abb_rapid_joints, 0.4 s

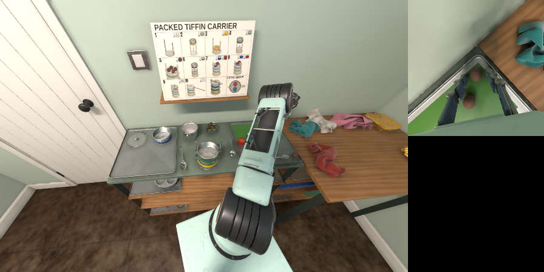R joints 42 67 -24 58 39 40 -33, 499 -593 31, 28 -25 -93, -66 -75 0, 54. Torso joints 353. Base. Head -20 48. Camera -6 108 688, 63 -23 -74, -34 -94 0
MoveAbsJ [42.2,66.8,-23.8,58.0,39.3,40.3,-33.2], vmax, fine, tool0;
g_MoveTo 53.6;
Set_torso [353.0];
Set_base [0.0,0.0,0.0];
Set_head [-20.0,48.0];

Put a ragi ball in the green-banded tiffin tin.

MoveAbsJ [42.2,66.9,-23.8,57.9,39.2,40.4,-33.2], vmax, fine, tool0;
g_MoveTo 29.5;
